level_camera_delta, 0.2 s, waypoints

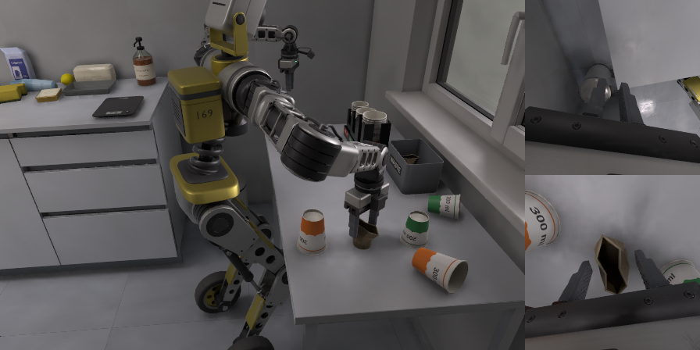R 238 636 788, 0 100 0, 79 0 61, 65. L 94 509 1551, 0 100 0, -37 0 -93, 20. Base. Camera 1431, -2 51 86, 100 4 0

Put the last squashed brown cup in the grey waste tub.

R500512500500500500497 L500500500 B500500500
